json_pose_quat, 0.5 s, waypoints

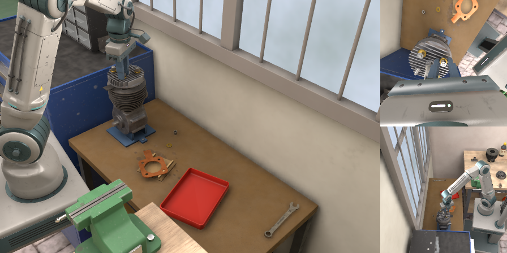R 425 172 276, -1 1 -100, -81 -59 0, 22. Base. Camera -38 -881 943, 45 65 -61, 83 -56 2
{"arm": {"position": [0.425, 0.172, 0.276], "rotation": [0.004, -0.892, 0.451, 0.006], "gripper": 0.022}, "base": [0.000, 0.000, 0.000]}

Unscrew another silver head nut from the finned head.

{"arm": {"position": [0.425, 0.171, 0.277], "rotation": [0.002, -0.523, 0.852, 0.006]}}
